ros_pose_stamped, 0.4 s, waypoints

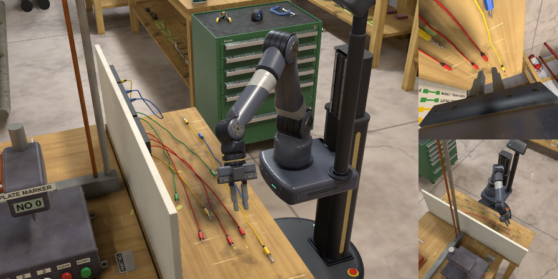R 434 386 80, 8 56 -82, -99 16 1, 18. Base. Camera 890 1478 1051, -27 -80 -53, -94 33 -3
pose: {position: {x: 0.4336, y: 0.3855, z: 0.0801}, orientation: {x: -0.619, y: 0.727, z: 0.199, w: 0.223}}
gripper: {position: 0.0184}
base: {forward: 0.0000, left: 0.0000, turn_left: 0.000}

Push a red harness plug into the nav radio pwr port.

pose: {position: {x: 0.4405, y: 0.4057, z: 0.0561}, orientation: {x: -0.642, y: 0.705, z: 0.205, w: 0.221}}
